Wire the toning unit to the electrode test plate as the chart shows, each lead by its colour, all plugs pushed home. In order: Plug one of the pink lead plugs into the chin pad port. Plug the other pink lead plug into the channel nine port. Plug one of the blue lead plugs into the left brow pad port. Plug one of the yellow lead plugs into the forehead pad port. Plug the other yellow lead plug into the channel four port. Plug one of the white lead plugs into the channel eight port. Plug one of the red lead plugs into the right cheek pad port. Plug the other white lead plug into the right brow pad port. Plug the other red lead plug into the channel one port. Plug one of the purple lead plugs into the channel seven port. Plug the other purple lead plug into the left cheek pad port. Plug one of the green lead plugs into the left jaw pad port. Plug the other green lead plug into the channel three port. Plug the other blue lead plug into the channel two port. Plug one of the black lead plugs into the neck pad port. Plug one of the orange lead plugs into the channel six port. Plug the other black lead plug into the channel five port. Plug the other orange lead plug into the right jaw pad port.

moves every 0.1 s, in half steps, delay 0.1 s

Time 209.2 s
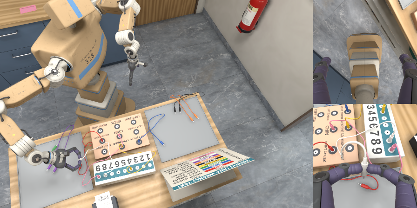C561 R417790326571569513513505401005t500488629i500510629e335715359 L478781455500600500473500404126t500575646i500426647e473700508

R570504568502504450500
R568518565502504450500
R560532556502504453500
R537542537500504461500
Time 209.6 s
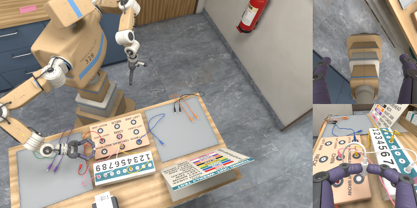C561 R433793339591538512512503401005t500488629i500510629e330731363 L478781455500600500473500404126t500575646i500426647e473700508

R517546518500502471500e506602520
R508548512499502477500e501634555
R508550512500500478500e512638564
R507546510500500486500e528610549
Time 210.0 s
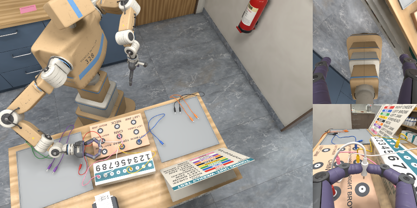C561 R437803343598517511511500401005t500488629i500510629e330754368 L478781455500600500473500404126t500575646i500426647e473700508

R502530503500500493500e524558525
R499510503e512520507
Rt500511493i500482488e503502498
Rt500507496i500487492
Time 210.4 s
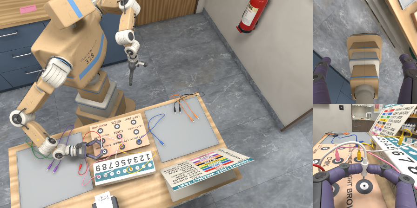C561 R438809344599512511511500401005t500488629i500510629e335770376 L478781455500600500473500404126t500575646i500426647e473700508

Rt500504498i500492496
hold
hold
Ri500492495
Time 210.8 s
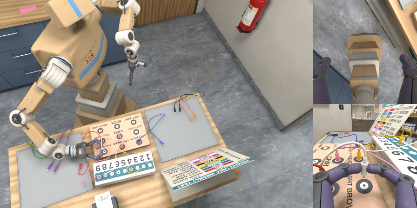C561 R438809344599512511511500401006t500488629i500510630e335770376 L478781455500600500473500404126t500575646i500426647e473700508

R500496500
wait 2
R499496503
hold
R499500503499500503500
R499506503499500506500
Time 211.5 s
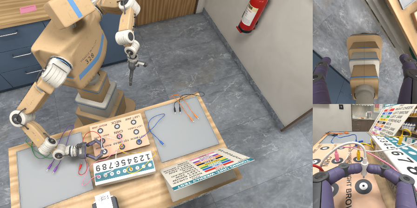C561 R438808343599512511511500401006t500488629i500510630e335770375 L478781455500600500473500404126t500575646i500426647e473700508

R499512503496500508500
R499514503495500511500
R499512503497500509500e505502497
R499508503e507510503
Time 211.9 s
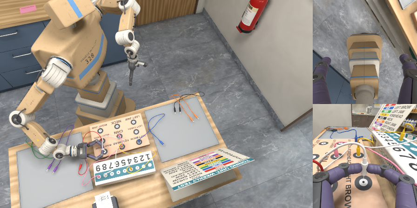C561 R438812343598518511511498401006t500488629i500510630e335769374 L478781455500600500473500404126t500575646i500426647e473700508

R498506501
R498506501
R499504503
R499504503e508512504
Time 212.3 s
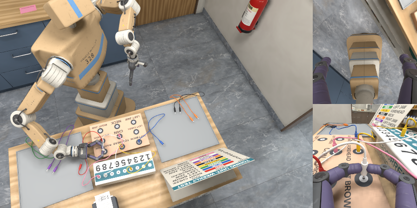C561 R438814343597520510511498401006t500488629i500510630e336770375 L478781455500600500473500404126t500575646i500426647e473700508

R499504503e508514504
R497502502
Rt500506496i500490494
Rt500508495i500488492
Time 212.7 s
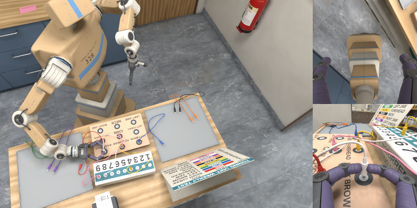C561 R438815343597520510511498401006t500488629i500510630e336772376 L478781455500600500473500404126t500575646i500426647e473700508

R499500503t500509495i500486491
R499504503t500511493i500483488
R498512504t500512492i500481487e511512502
R498518504e516520506
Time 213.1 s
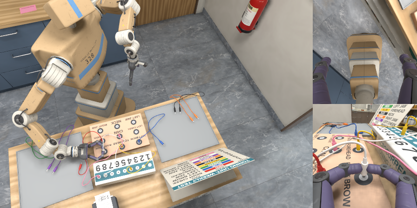C561 R439815343597520510511498401006t500488629i500510629e337772376 L478781455500600500473500404126t500575646i500426647e473700508

R498520504t500513492i500480486e515518504
R497520502i500480487e513514501
hold
R497506502
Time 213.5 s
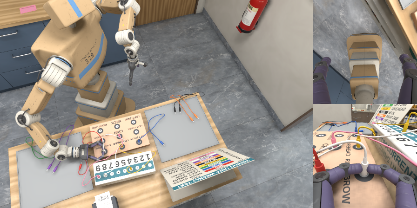C561 R439818344598519511511497401005t500488628i500510629e339776377 L478781455500600500473500404126t500575646i500426647e473700508

R497498502
R497492502
hold
hold
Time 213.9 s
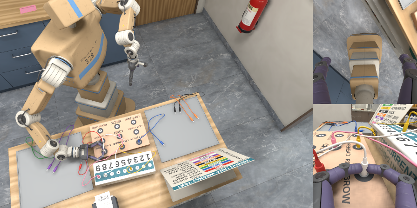C561 R439818343597520510511498401005t500488629i500510630e339775377 L478781455500600500473500404126t500575646i500426647e473700508

Rt500511493i500482488
R499496503t500505498i500492496
Rt500499500i500501500
Rt500497500i500503500
Rt500495500i500504500
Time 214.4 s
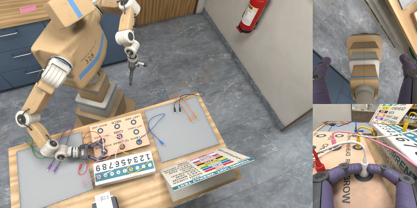C561 R438818343597520510511498401007t500487629i500511630e339775377 L478781455500600500473500404126t500575646i500426647e473700508

Rt500494501i500506500
R499498503t500495500i500506500
Rt500498500
hold
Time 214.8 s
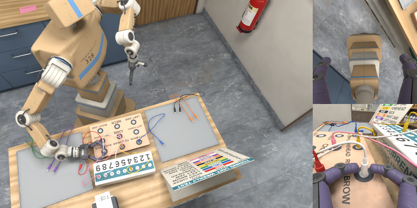C561 R439818343597520510511498401019t500481630i500516630e339775377 L478781455500600500473500404126t500575646i500426647e473700508

Ri500501501
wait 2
R474484501
R452468496
R447444497493496500500
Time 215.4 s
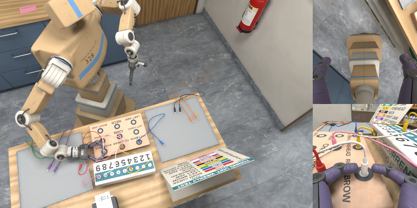C561 R437817343597520510511498401022t500481630i500519631e337774378 L478781455500600500473500404126t500575646i500426647e473700508

R459424496479488502500
R476420500458474502500
R488422503437462499500t500499501i500501500
R486426512426454494500
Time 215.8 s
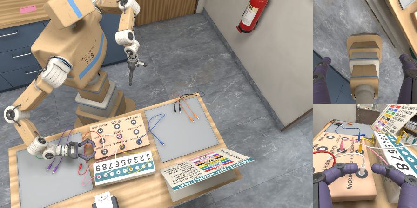C561 R428803342596524516520482404022t500481629i500519631e329763376 L478781455500600500473500404126t500575646i500426647e473700508

R477438520428454491500
R465452531429452485500
R458466538432450481500
R453478541432450478500
